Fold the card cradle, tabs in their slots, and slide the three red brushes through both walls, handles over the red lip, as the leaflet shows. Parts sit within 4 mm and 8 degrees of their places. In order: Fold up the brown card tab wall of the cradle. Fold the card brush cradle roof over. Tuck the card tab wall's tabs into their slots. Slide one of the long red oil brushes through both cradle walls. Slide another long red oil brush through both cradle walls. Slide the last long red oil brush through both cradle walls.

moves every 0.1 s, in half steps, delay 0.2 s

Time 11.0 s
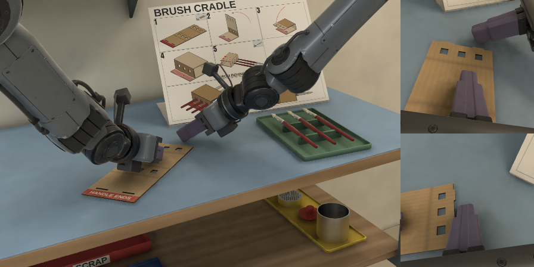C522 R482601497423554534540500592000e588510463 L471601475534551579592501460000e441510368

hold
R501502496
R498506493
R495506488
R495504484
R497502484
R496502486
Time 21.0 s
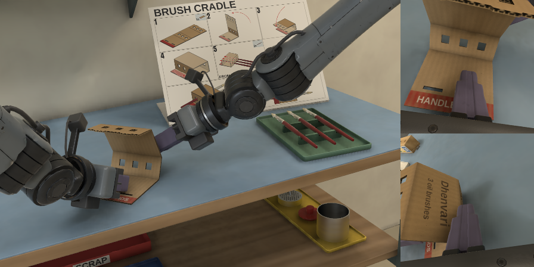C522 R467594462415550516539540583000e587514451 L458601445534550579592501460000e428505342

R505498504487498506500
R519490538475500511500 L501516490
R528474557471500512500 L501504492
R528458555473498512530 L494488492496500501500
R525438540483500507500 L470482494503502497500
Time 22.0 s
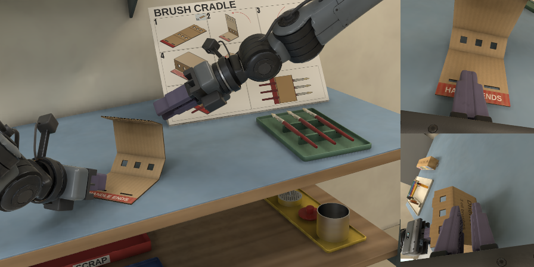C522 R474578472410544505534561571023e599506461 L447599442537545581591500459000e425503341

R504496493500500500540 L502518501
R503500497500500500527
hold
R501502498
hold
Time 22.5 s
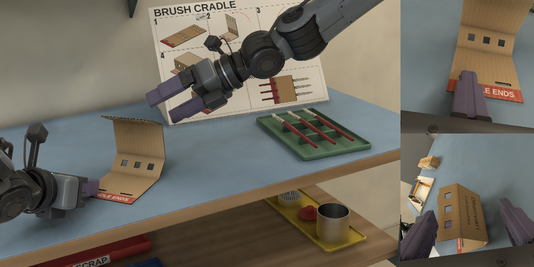C522 R475576470410543505533562571086e601505461 L445601443538542582591500458000e427504345

hold
hold
hold
R500500500
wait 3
R477512501
R454522500
R458524488
R480526477
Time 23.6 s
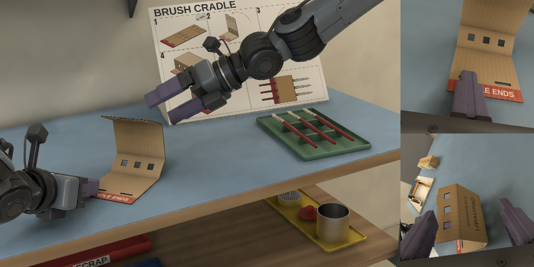C522 R471578470410543505534562571086e596508460 L445601443538542582591500458000e427504345

R491526470
R489524469
R487522468
R488524471
R490528472
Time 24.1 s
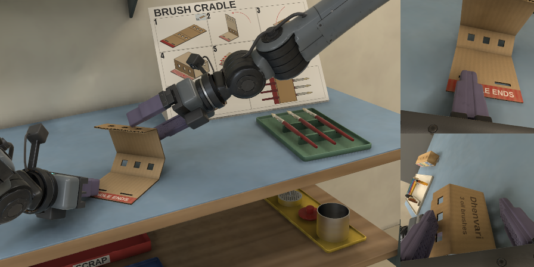C522 R465585464410543505533562571086e590512456 L445601443538542582591500458000e427504345

R490528473
R492530474
R493528477
R495516484500500500500
hold
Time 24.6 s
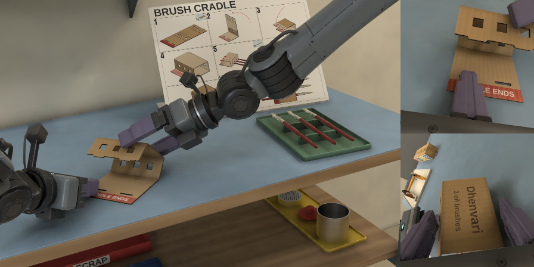C522 R462591457410543505533562571086e584514451 L445601443538542582591500458000e427504345

hold
R502500501500500500494
hold
R503502499501500498494
Re502502492
hold
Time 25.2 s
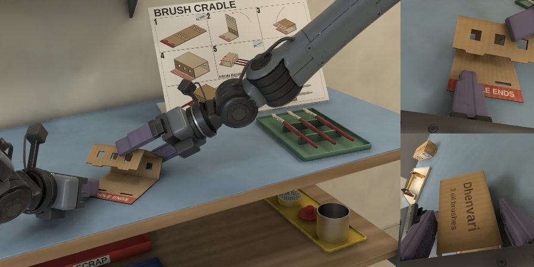C522 R461593455410543505533562571086e583515450 L445601443538542582591500458000e427504345

R503500499500500500494
R502500501
R502500501500500500494
hold
R502500501500500500494
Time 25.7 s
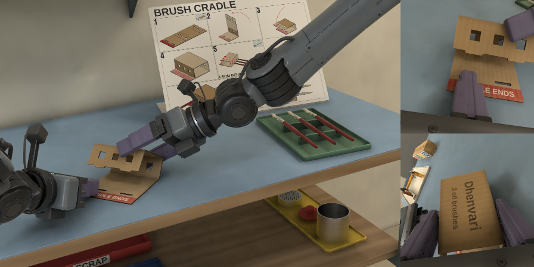C522 R461593455410543505533562571077e583515449 L445601443538542582591500458000e427504345

R503502499503500499500
R500502494515500494500
R497502489525500489500
R495504488529500488500
R497506489530500487500
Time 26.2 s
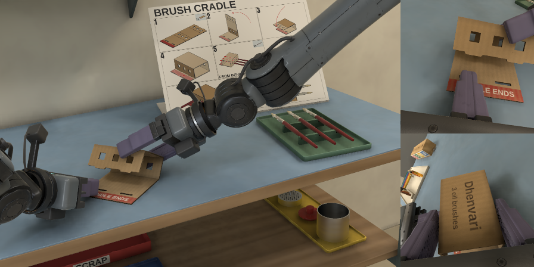C522 R461594455411545507535558574077e583516449 L445601443538542582591500458000e427504345

R495506488530500487500
R496506486527500488500
R499504491517500493500
hold
R501500498
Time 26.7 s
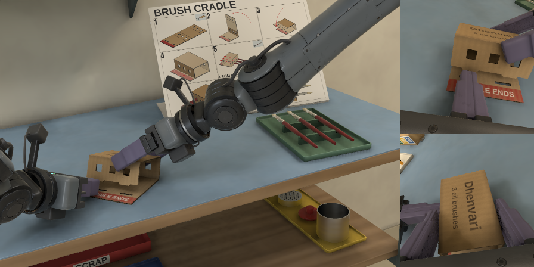C522 R459595452417552520540531586077e580517444 L445601443538542582591500458000e427504345

hold
hold
hold
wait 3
R497502491513500494500
R495506484525500487500
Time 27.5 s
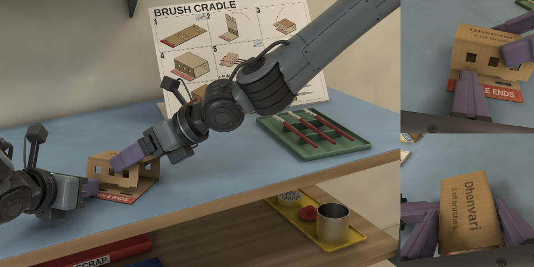C522 R459595452418552522541528587077e580517443 L445601443538542582591500458000e427504345

R494512481530500487500
R494518485529500488500
R497522491520500492500e467504491
R498528493510498495500e472502503
R501526498503498497504
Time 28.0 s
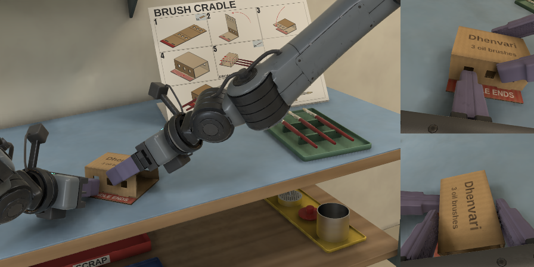C522 R458597449423554534543504590078e574518438 L445601443538542582591500458000e427504345

hold
R503512497
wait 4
R504508499501500498500
R506506502
R507506504
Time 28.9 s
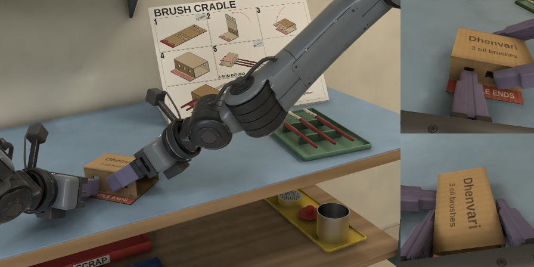C522 R458599449424554535542501591078e571519439 L445601443538542582591500458000e427504345

R506504502500500500504
R504506499
R501508496
R502514494
R502520494500500500517
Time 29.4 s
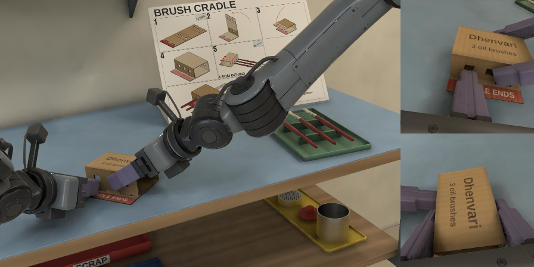C522 R458599450424554536542500591077e571519439 L445601443538542582591500458000e427504345

R503520497
hold
hold
hold
hold
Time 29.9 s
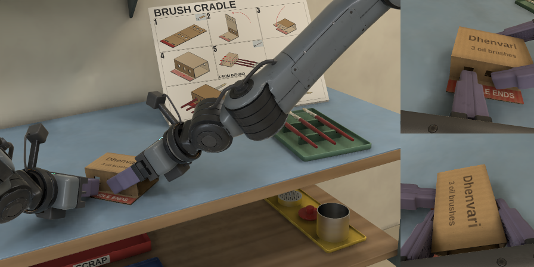C522 R458601449424554536542500591079e570519439 L445601443538542582591500458000e427504345

R504502501
R504490501
R504478501
R502482501
hold
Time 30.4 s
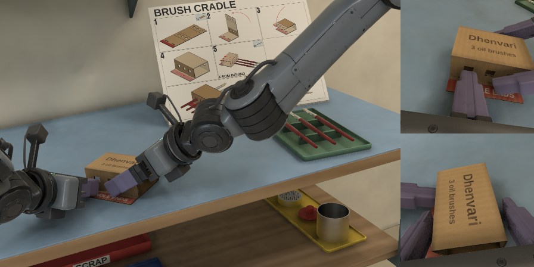C522 R458599449424554536542500591094e571519439 L445601443538542582591500458000e427504345

hold
R501484496 L497490484
R504464495 L495462477
R509450492 L494432481499504502500
R518444497498502499460 L495422488499510502500
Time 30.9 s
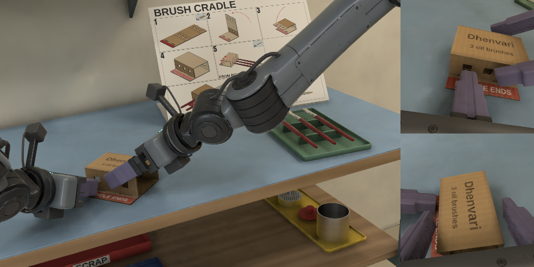C522 R459595449424554536543500591094e574518440 L444598440538544582591500458000e423502340

R546464521488506498460 L503436499497520501500
R572490543478508497460 L508456509497528501500
R587502556476510496460 L511470516497532501500
R589504550473510498460 L512480514497534501500
R589506544473510498460 L509484511497534503500
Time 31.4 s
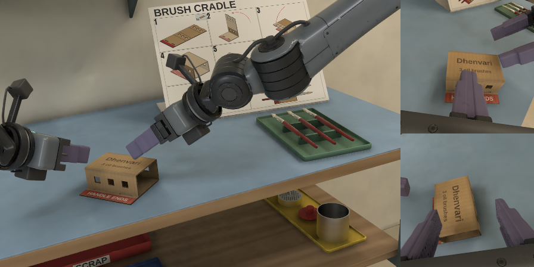C522 R471587454427560533547509588069e587515446 L445583440550546574583501444000e413492337

R590504546474510496463 L510482514495534503500
R588504546474510496500 L510482514495534503500
R588502546473508498500 L512486514497530501530
R589504544473508498500 L528510524497518501500
R590504546472510495500 L544534531
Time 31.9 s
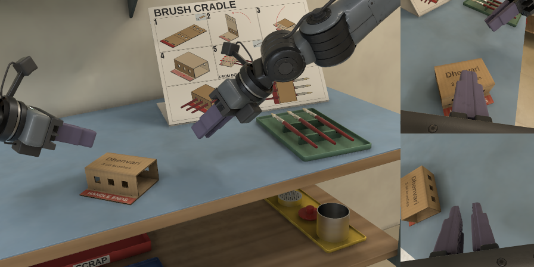C522 R496588466431569524556529578017e607503458 L447578443569549554561500421000e407486351

R590502546472510495500 L539548523500502500500
R588502548474510496500 L517548512
R583502550473510498500 L503530503
R579502553473510498500
R580504558474508496500 L498502499
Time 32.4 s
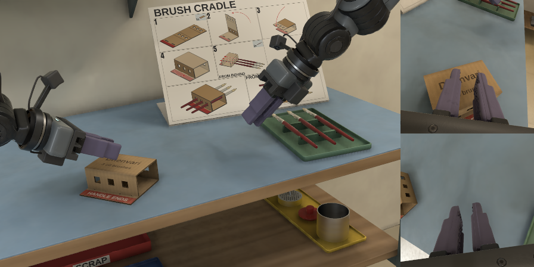C522 R520588479435575511563545563017e621486471 L455587448571550549557500418028e413491364

R578502559474508496500
R574502564474510496500
R573502566474510496500
R570502569476508496500 L500500500
R567502570476508496500
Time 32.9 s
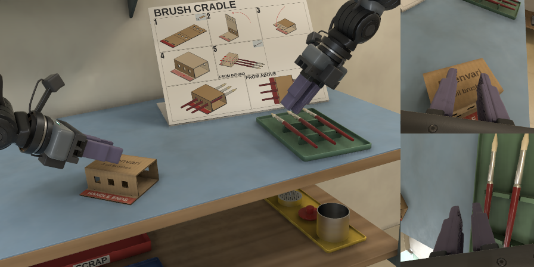C522 R542589495438578498570557543017e625472480 L455588448571550549557500418030e413491364

R566500570476508496500
R562504567478508497500
R541522549482506498500
R515538526488504498500
R498530508
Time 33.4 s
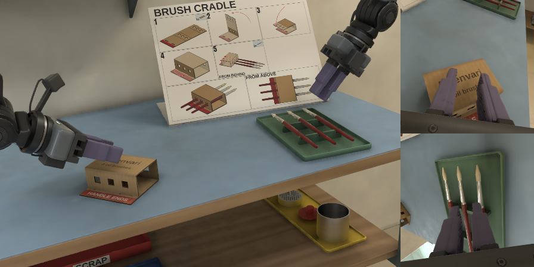C522 R561590515439578484574563523017e620471485 L455588449571550549557500418030e413491364

hold
hold
hold
R492512498 L500506500
R485522495 L500510500
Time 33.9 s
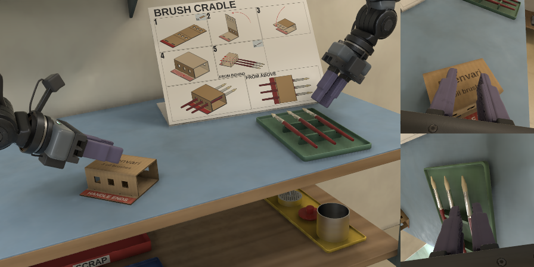C522 R561594516440578483575563521017e617475485 L455588448571550549557500418030e413491364

R480524491 L502512501
R483522494 L500514500
R487518496 L500512500
R490514499500502500500 L500510500
R494508498
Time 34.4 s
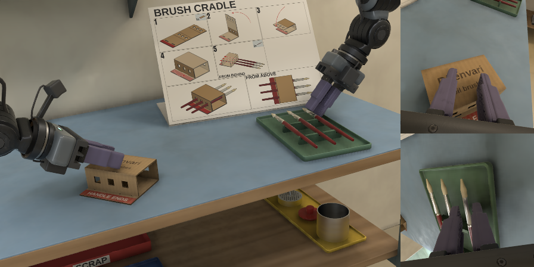C522 R557600514439578483575563521017e613480485 L455591448571550549557500418030e415493366

hold
hold
R500500500500500500483
hold
hold
hold
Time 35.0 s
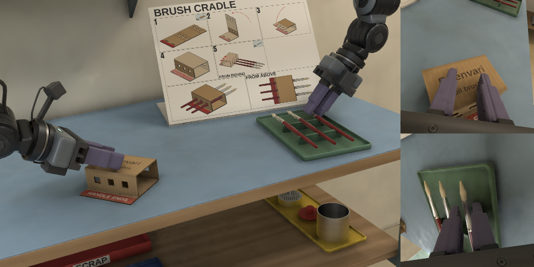C522 R556601514439578483575563521017e612482485 L455591449572549549557500418030e416493366

hold
hold
hold
R500488500
R494474498
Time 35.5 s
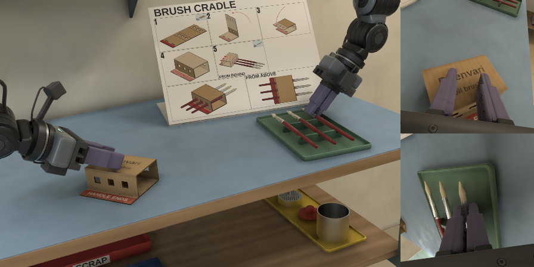C522 R556601514439578483575563521008e612482485 L455591449572549550557500418030e416493366

R462462494501510504500 L501506498
R425460486499520508500
R402468477499524508500
R397478475501526511500e508524469
R399482473501528511500
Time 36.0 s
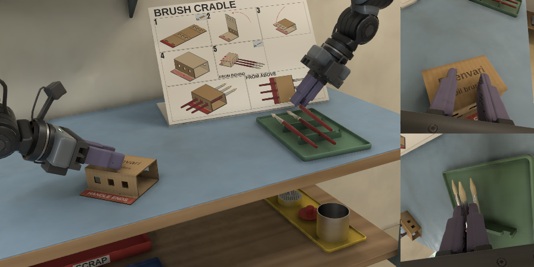C522 R541592511435575491574566512008e617479482 L455591449572549550557500418030e416493366

R400484472501528511500
R399484475503528511500
R398488477501528511500
R398494484501526511500
R395500493501526511500
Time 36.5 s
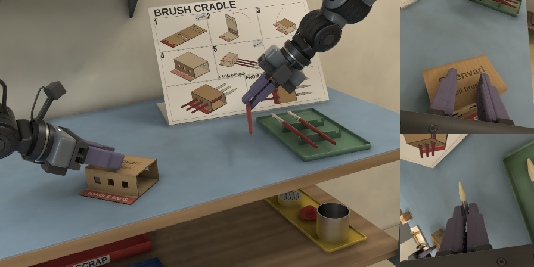C522 R516588506428569508569573495008e616487474 L455591449572549549557500418030e416493366

R396510502501526509500
R398518509501524509500
R406524511501522509500
R417532511500520506500
R436542504501516504500
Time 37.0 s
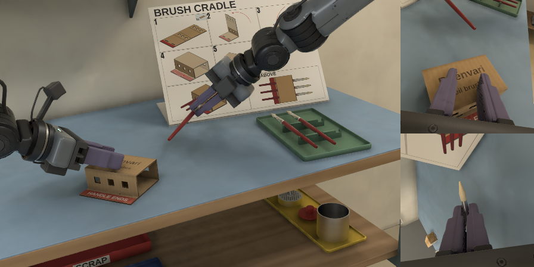C522 R487591506426562526558579480008e600504465 L455591449572549550557500418030e416493366

R456546498501512503500
R482532498
R496512499
R504502501500500500500
hold
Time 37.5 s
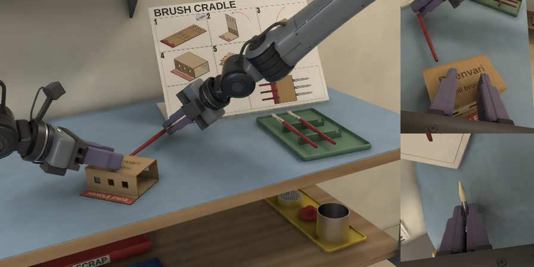C522 R474600507427559535553581475008e581513459 L455591449572549550557500418030e416493366

R499500496
R492500487
R485500476
R481500467
R481500460
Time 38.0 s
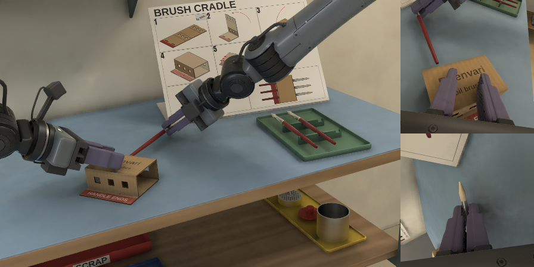C522 R472600504427559534553581475008e580514458 L455591449572549550557500418030e416493366

R481500454499500497500
R478502446496500492500
R474502443495500490500
R474500445495500490500
R478500451497500491500
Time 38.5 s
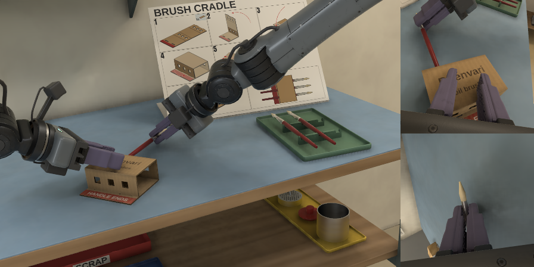C522 R467600493429562533556578473008e578515453 L455591449572549550557500418030e416493366

R481502454497500491500
R478500446495500490500
R474500439495500490500
R472502438496500492500
R476502446
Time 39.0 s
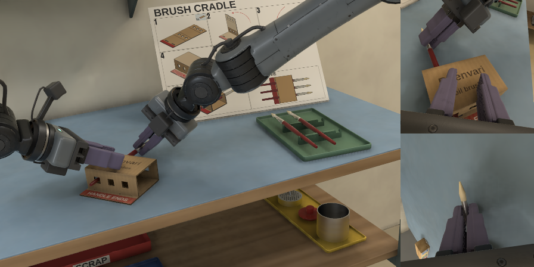C522 R460600478435570530563572470008e574517448 L455591449572549550557500418030e416493366

R485500463
R494500481500500500510
R498500493500500500509
hold
hold
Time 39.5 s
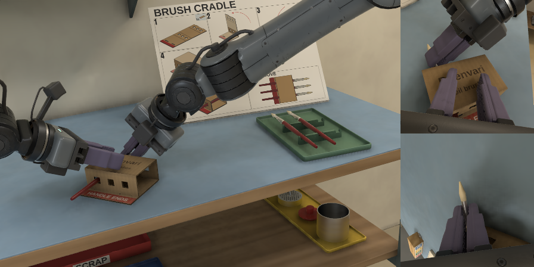C522 R455600468437572530565570469008e569518443 L455591449572549550557500418030e416493366

R503496499
R515484494
R530474493
R558474510499492497500e567490514
R579478534499484497500
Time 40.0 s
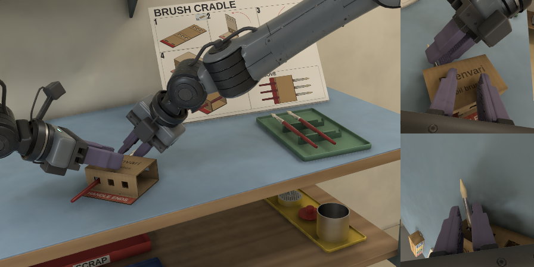C522 R457598467437572530565570469017e571518442 L455591449572549550557500418030e416493366

R592484547501480498500
R593488543501480498500
R593490539499480497500
R592490541499480497500
R593490543501480498500
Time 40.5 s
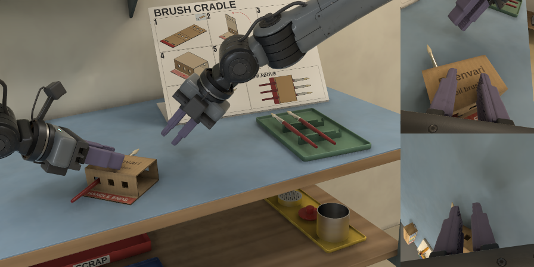C522 R480593476435573520570568479017e593512452 L455591449572549550557500418030e416493366

R594490541501480498500
R594492541499480497500
R593492543499480497500
R593492545499478497500
R593494545499480497500
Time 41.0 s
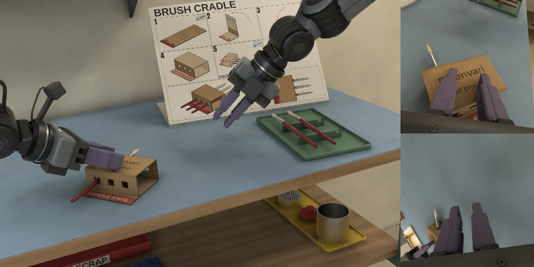C522 R506590487434575507575566493017e612497465 L455591449572549550557500418030e416493366

R589496548501480498500
R588498548501480498500
R589500550499480497500
R588502552499480497500
R587502556501480498500
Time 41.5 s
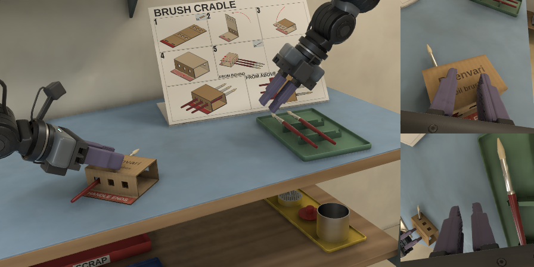C522 R534588501436576493576564509017e621479478 L455591449572549550557500418030e416493366

R582506552501482498500
R557522538499486497500
R525538519499490497500
R504530506
hold
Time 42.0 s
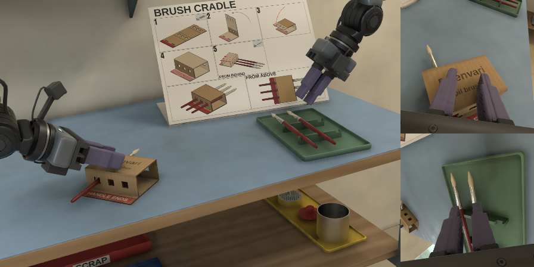C522 R551593513439577483575563520017e617477484 L455591449572549550557500418030e416493366

hold
hold
R490512497
R481522494
R480524491
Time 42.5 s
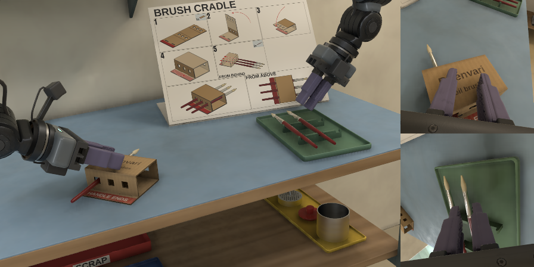C522 R551594513439578483575563521017e616478484 L455591449572549550557500418030e416493366

R483522494
R487518496
R489514496
R495508496
hold
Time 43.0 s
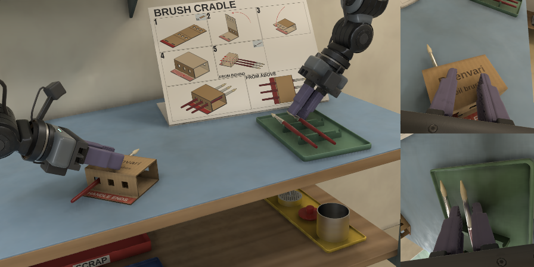C522 R546600511439578483575563521017e611484483 L455591449572549550557500418030e416493366

hold
R502500501500500500483
R500500500
hold
hold
hold
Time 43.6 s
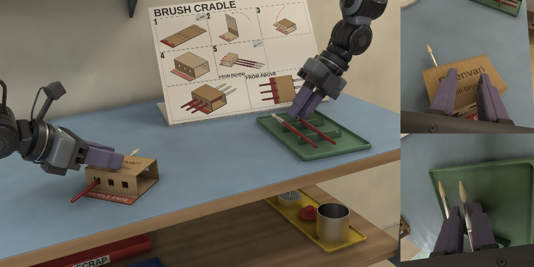C522 R546601511439578483575563521017e611485483 L455591449572549550557500418030e416493366

hold
R500494500
R500482500
R482468496501506503500
R447460487500516506500
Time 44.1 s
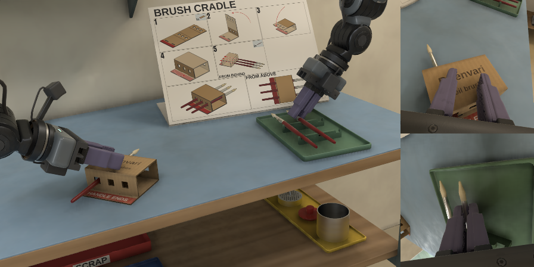C522 R546600511439578483575563520008e611484483 L455591449572549550557500418030e416493366

R418460480501526511500
R405470475501530511500e514522463
R406478473500532513500
R405482475500532513500
R404484477502532513500
